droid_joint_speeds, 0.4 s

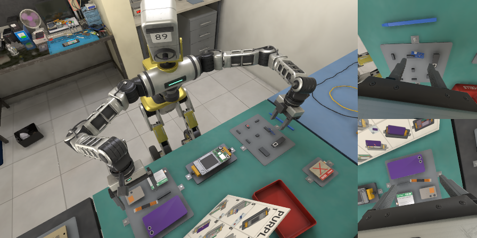R joints 84 60 -56 94 -101 101 27, 507 -348 134, 35 2 -94, 4 -100 0, 110. L joints 102 56 -92 81 -75 96 104, 488 321 77, -2 -17 -99, 98 -22 2, 56. Torso joints 242. Base. Camera 766 -285 763, -59 25 -76, 47 88 -7

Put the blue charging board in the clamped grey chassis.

[0.00, 0.00, 0.00, 0.00, 0.00, 0.00, 0.00, 0.00, -0.05, 0.06, -0.01, -0.02, 0.00, -0.06, 0.02, 0.49, 0.000, 0.000, 0.000, 0.000]
